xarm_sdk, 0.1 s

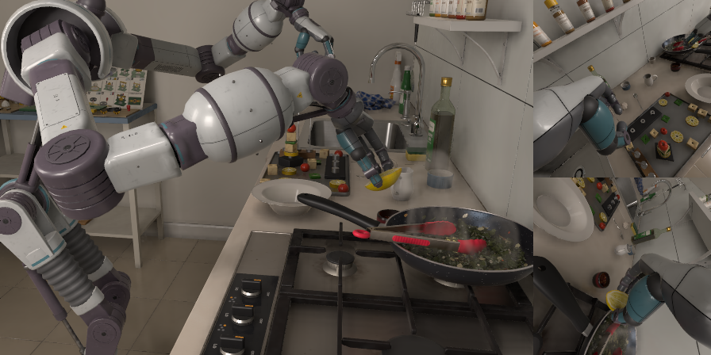R 730 -521 158, 46 -31 -83, 50 87 -5, 41, tips 22 22 154, 30 83 156, 6 83 156. L 740 103 294, -9 -14 -99, -82 57 -1, 7, tips 24 -38 133, 26 -78 135, 9 -54 93. Base. Camera 355 -1470 480, 14 94 -32, 99 -15 0
right.set_servo_cartesian([730.4, -521.4, 157.6, -176.5, 33.4, 152.1])
right.set_gripper_position(295)
right.move_thumb(21.6, 21.8, 154.4)
right.move_index(30.2, 83.5, 155.8)
right.move_middle(6.2, 83.4, 155.9)
left.set_servo_cartesian([739.9, 103.0, 294.5, -179.7, -9.9, -124.8])
left.set_gripper_position(52)
left.move_thumb(24.5, -38.2, 133.3)
left.move_index(26.2, -77.7, 135.3)
left.move_middle(8.5, -54.1, 93.0)
base.move(0.0, 0.0, 0.0)

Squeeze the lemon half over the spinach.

right.set_servo_cartesian([700.2, -474.2, 158.6, -177.0, 24.9, 155.0])
right.set_gripper_position(186)
right.move_thumb(21.6, 40.1, 151.4)
right.move_index(29.8, 73.1, 153.3)
right.move_middle(6.4, 75.9, 153.6)
left.set_servo_cartesian([740.2, 103.1, 294.4, -179.7, -9.9, -124.8])
left.set_gripper_position(53)
left.move_thumb(24.4, -38.2, 133.3)
left.move_index(26.6, -78.1, 134.9)
left.move_middle(8.5, -54.1, 93.2)
base.move(-0.1, 0.0, 0.0)
